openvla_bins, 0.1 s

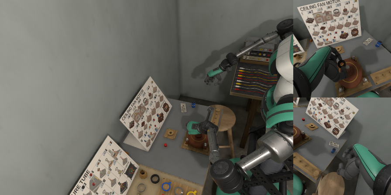R 451 -83 1500, 10 82 57, -96 -7 27, 10, tips 17 29 107, 18 65 108, 6 43 74, -10 40 66, -21 39 60. L 299 186 1325, 35 33 88, 90 14 -41, 14, tips 17 -26 107, 17 -66 108, 6 -45 63, -10 -43 56, -22 -42 51. Base. Camera 1235, -13 -71 -70

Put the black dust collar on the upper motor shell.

128 128 128 128 128 128 26 128 128 128 128 128 128 128 128 128 128 128 128 128 128 128 129 127 129 128 128 128 0 128 128 128 128 128 128 128 128 128 128 128 128 128 128 128 128 128 128
